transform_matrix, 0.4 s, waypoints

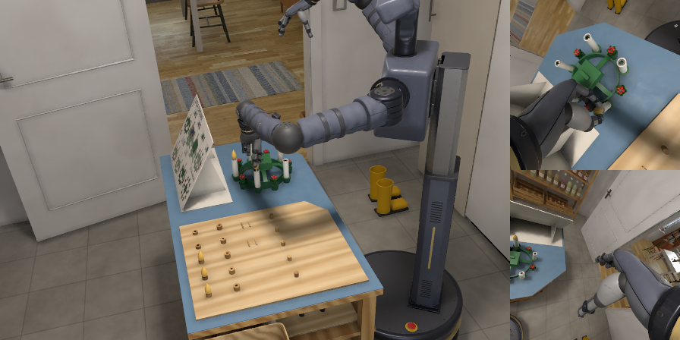R 481 -166 481, 0 0 -100, 100 0 0, 96, tips 15 -12 123, 21 106 124, 4 106 125, -13 107 122, -28 104 102. L 524 222 125, -11 42 -90, -24 87 44, 12, tips 15 -32 125, 24 -59 126, 5 -61 125, -10 -42 56, -22 -42 51. Base. Camera -154 1746 1161, 35 -77 -54, -93 -36 -8
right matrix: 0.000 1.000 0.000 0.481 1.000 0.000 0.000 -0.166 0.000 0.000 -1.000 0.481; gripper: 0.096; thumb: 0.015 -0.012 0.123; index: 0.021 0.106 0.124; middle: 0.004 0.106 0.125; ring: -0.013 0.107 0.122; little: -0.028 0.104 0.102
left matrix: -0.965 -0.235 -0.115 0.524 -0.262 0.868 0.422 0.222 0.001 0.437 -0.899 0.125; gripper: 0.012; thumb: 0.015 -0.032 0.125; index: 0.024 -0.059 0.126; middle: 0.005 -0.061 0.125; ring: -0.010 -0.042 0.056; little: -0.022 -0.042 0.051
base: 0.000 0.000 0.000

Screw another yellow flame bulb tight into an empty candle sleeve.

right matrix: -0.001 1.000 0.000 0.481 1.000 0.001 0.000 -0.167 0.000 0.000 -1.000 0.480
left matrix: -0.799 0.540 0.264 0.522 0.601 0.720 0.347 0.222 -0.002 0.436 -0.900 0.125; gripper: 0.000; thumb: 0.015 -0.042 0.122; index: 0.023 -0.053 0.124; middle: 0.006 -0.057 0.124; ring: -0.010 -0.043 0.055; little: -0.021 -0.041 0.052
